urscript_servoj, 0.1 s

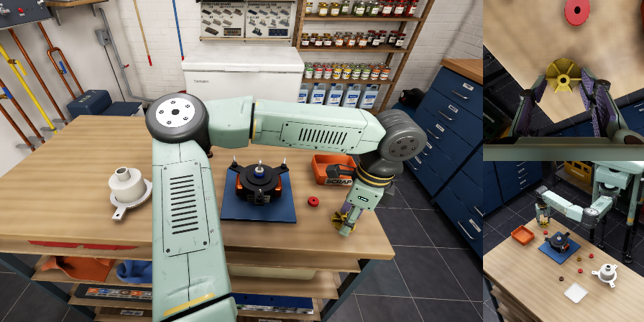R joints -9 109 84 116 71 87 -152, 492 -337 20, 0 0 -100, 71 -71 0, 55. Torso joints 595. Base. Camera 239 -17 474, 75 -16 -65, -21 -98 0
servoj([-0.1526, 1.9047, 1.4733, 2.0172, 1.2309, 1.5130, -2.6577])
rq_move(138)
set_torso([0.595])
set_base([0.000, 0.000, 0.0000])

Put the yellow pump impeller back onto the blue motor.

servoj([-0.1561, 1.9031, 1.4628, 2.0152, 1.2279, 1.5228, -2.6555])
rq_move(159)
